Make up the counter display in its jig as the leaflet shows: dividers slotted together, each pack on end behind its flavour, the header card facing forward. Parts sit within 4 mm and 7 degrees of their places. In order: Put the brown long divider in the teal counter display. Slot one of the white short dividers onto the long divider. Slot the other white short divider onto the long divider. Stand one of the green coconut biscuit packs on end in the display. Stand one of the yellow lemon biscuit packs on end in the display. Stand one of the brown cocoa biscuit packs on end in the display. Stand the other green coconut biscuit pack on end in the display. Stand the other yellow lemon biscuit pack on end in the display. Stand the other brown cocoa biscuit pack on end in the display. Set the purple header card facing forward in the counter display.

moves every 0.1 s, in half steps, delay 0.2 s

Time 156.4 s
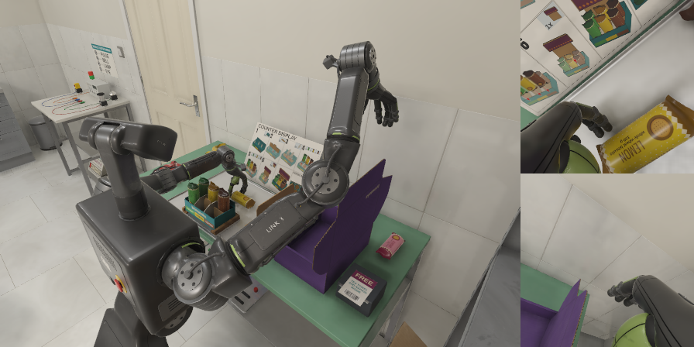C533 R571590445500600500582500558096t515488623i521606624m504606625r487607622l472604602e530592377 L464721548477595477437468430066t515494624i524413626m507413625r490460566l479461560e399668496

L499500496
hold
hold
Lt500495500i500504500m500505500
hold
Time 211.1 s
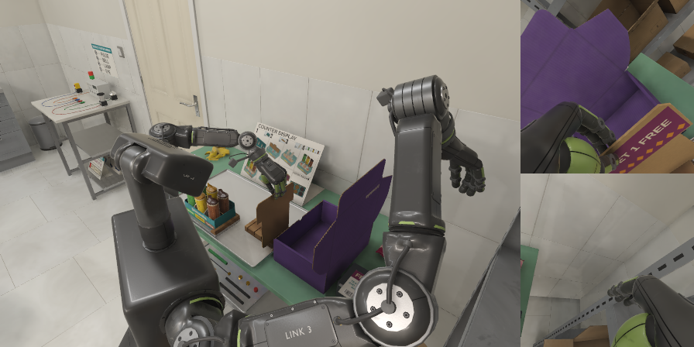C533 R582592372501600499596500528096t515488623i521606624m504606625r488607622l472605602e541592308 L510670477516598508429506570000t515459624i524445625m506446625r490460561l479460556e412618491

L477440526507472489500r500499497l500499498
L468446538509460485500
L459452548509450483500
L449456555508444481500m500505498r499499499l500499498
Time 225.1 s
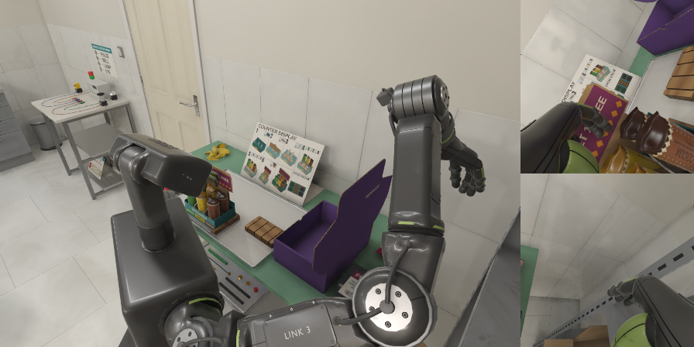C533 R582592372501600499596499528096t515488623i521606624m504606625r488607622l472605602e541592309 L440683509518590541409531472066t515494624i523413626m506413625r490459566l479461560e383697438

L503498500
L502498503
L502498503
hold
hold
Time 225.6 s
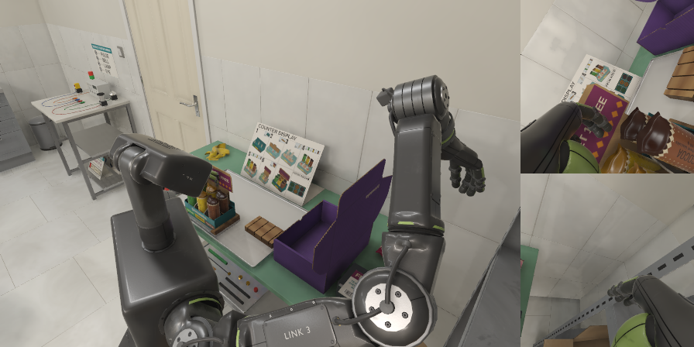C533 R582592372501600499596499528096t515488623i521606624m504606625r488607622l472605602e541592309 L440683510518590541409531472066t515494624i523413626m506413625r490459566l479461560e383697438

L500496497
hold
Lm500499500
L498494497
L496486495
L492472493
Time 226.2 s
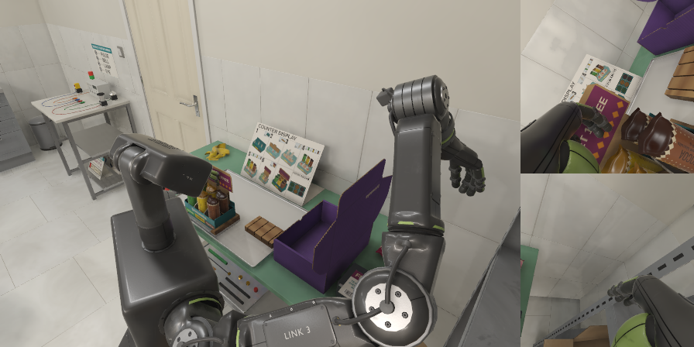C533 R582592372501600499596499528096t515488623i521606624m504606625r488607622l472605602e541592309 L440683510518590541409531472066t515494624i523413626m506413625r490459566l479461560e383697439

L485458497
L468452508
L448454518
L426462525
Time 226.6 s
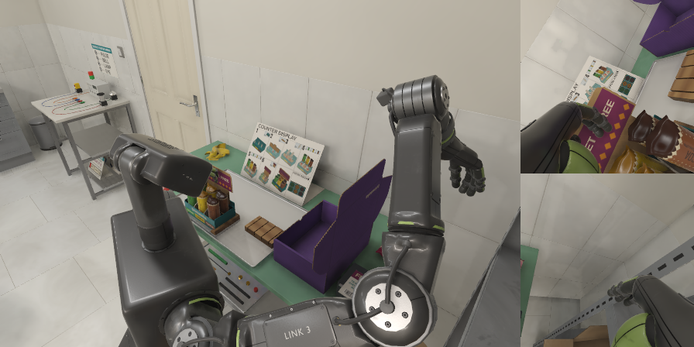C533 R582592372501600499596500528096t515488623i521606624m504606625r488607622l472605602e541592309 L438676510518589541409531473067t515494624i523413626m506412625r490459566l479461560e381694443

L411472532
L410478535
L420482530
L440486521
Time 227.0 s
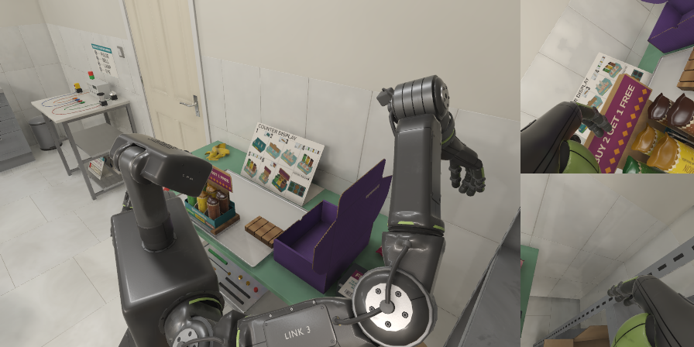C533 R582592372501600499596499528096t515488623i521606624m504606625r488607622l472605602e541592309 L421669517518589541409531473067t515494624i523413626m506412625r490459566l479461560e377688447

L463488514
L484492505
hold
L500498497
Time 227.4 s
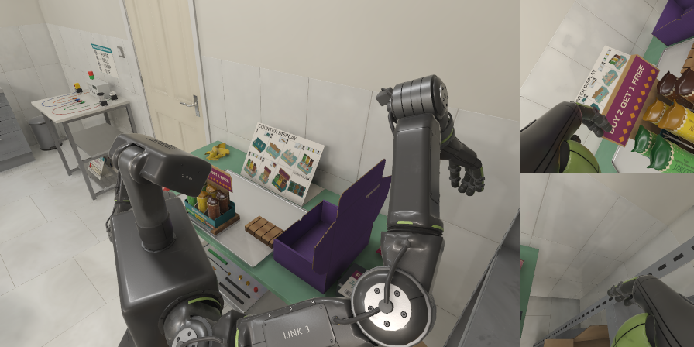C533 R582591372501600499596499528096t515488623i521606624m504606625r488607622l472605602e541592308 L410667522518589541409531473067t515494624i523413626m506412625r490459566l479461560e375685449

hold
hold
hold
hold
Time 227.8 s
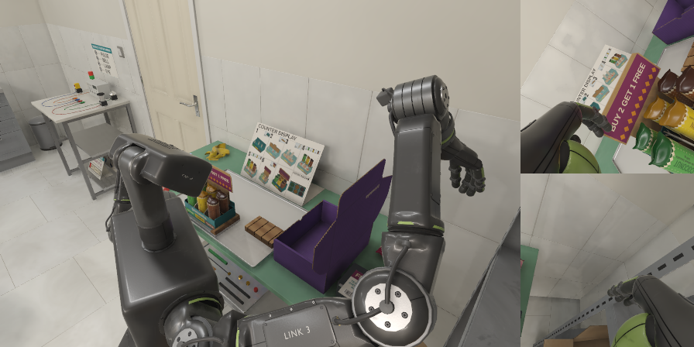C533 R582592372501600499596499528096t515488623i521606624m504606625r488607622l472605602e541592308 L410667522518590541409531472067t515494624i523413626m506412625r490459566l479461560e375685449

hold
hold
hold
hold
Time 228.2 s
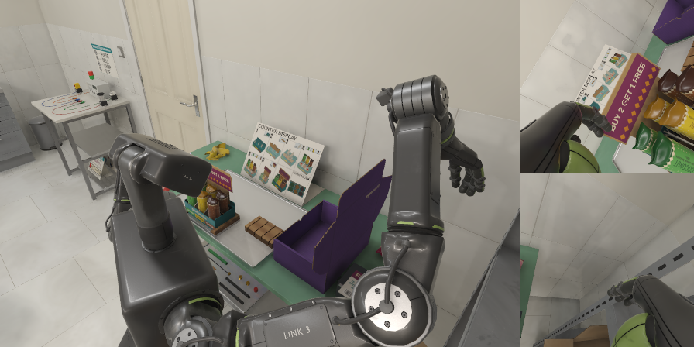C533 R582592372501600499596499528096t515488623i521606624m504606625r488607622l472605602e541592308 L410667522518590541409531472067t515494624i523413626m506412625r490459566l479461560e375685449

hold
hold
hold
hold
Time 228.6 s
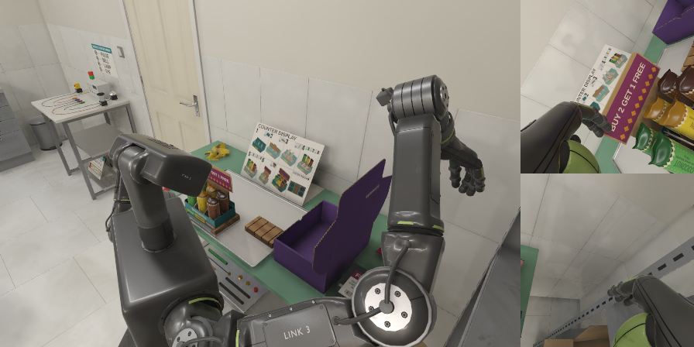C533 R582592372501600499596499528096t515488623i521606624m504606625r488607622l472605602e541592308 L410667522518590541409531472067t515494624i523413626m506412625r490459566l479461560e375685449

done
